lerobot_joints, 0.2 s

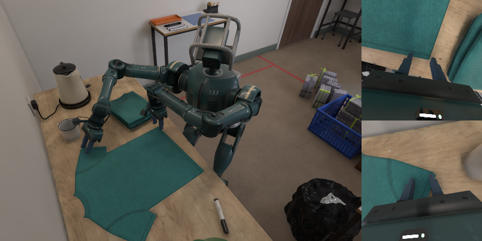R joints 112 47 -115 86 -104 64 -119, 630 -325 911, 53 -17 -83, -30 -95 0, 36. L joints 102 -8 -83 88 102 -96 80, 325 -133 928, 0 0 -100, -30 -95 0, 45. Torso joints 261. Base. Camera 999 464 1767, -61 -42 -67, -56 83 0
{"right_j1.pos": 112.2, "right_j2.pos": 46.9, "right_j3.pos": -114.8, "right_j4.pos": 85.5, "right_j5.pos": -103.7, "right_j6.pos": 63.8, "right_j7.pos": -119.5, "right_grip.pos": 33, "left_j1.pos": 102.0, "left_j2.pos": -8.2, "left_j3.pos": -82.7, "left_j4.pos": 88.3, "left_j5.pos": 102.0, "left_j6.pos": -95.6, "left_j7.pos": 80.3, "left_grip.pos": 41, "t1.pos": 260.7, "forward.pos": 0.0, "left.pos": 0.0, "turn_left.pos": 0.0}

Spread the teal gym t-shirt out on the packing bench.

{"right_j1.pos": 111.7, "right_j2.pos": 46.8, "right_j3.pos": -114.9, "right_j4.pos": 85.3, "right_j5.pos": -104.0, "right_j6.pos": 63.4, "right_j7.pos": -119.3, "right_grip.pos": 33, "left_j1.pos": 100.6, "left_j2.pos": -8.5, "left_j3.pos": -84.1, "left_j4.pos": 88.7, "left_j5.pos": 100.6, "left_j6.pos": -94.3, "left_j7.pos": 80.5, "left_grip.pos": 31, "t1.pos": 260.7, "forward.pos": -0.2, "left.pos": 0.0, "turn_left.pos": 0.0}
